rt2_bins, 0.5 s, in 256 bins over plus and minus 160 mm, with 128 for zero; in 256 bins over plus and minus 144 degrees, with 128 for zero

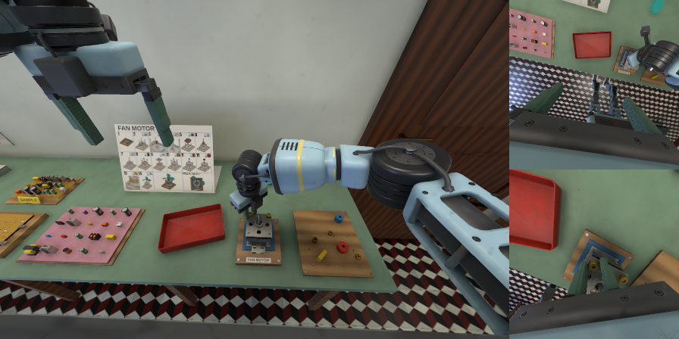R 475 29 109, 0 0 -100, 67 -75 0, 23. L 377 212 463, 0 0 -100, 0 -100 0, 110. Base. Head 2 42. Camera 145 3 607, 74 3 -67, 3 -100 0

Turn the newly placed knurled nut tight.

0 128 128 128 128 128 129 234 128 128 128 128 128 128 0 128 128 128 128 128
